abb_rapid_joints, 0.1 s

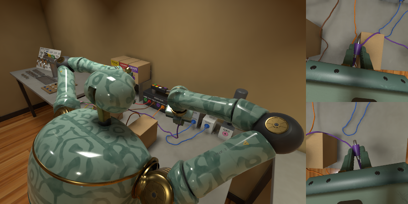R joints 153 40 -109 132 123 -83 99, 439 -122 284, 47 10 -88, 24 -97 1, 17. L joints 153 52 -108 135 127 -93 103, 435 186 287, 47 -4 -88, -10 -100 0, 16. Torso joints 220. Base. Camera -106 -345 732, 70 50 -51, 60 -80 4
T_ROB_R: MoveAbsJ [153.4,40.3,-109.0,132.2,123.5,-82.7,99.0], vmax, fine, tool0;
T_ROB_R: g_MoveTo 16.6;
T_ROB_L: MoveAbsJ [153.4,52.0,-108.2,135.4,126.8,-92.8,103.3], vmax, fine, tool0;
T_ROB_L: g_MoveTo 16.5;
Set_torso [220.4];
Set_base [0.0,0.0,0.0];

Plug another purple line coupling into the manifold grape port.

T_ROB_R: MoveAbsJ [154.1,36.7,-107.1,131.7,126.1,-89.4,114.4], vmax, fine, tool0;
T_ROB_R: g_MoveTo 0.5;
T_ROB_L: MoveAbsJ [152.6,51.8,-106.7,135.7,127.5,-96.3,109.1], vmax, fine, tool0;
T_ROB_L: g_MoveTo 0.0;
